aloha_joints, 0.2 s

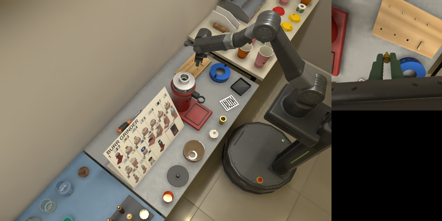R joints -14 57 67 -1 56 -12, 666 84 178, 0 -1 -100, 44 -90 1, 13. Torso joints 532. Base. Camera 235 1036 1450, 27 -39 -88, -79 -61 3
[-0.247, 1.003, 1.165, -0.009, 0.969, -0.206, 0.12, 0.532, 0.000, 0.000, 0.000]

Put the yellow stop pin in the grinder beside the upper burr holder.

[-0.307, 0.931, 1.168, -0.009, 1.040, -0.243, 0.00, 0.532, 0.000, 0.000, 0.000]
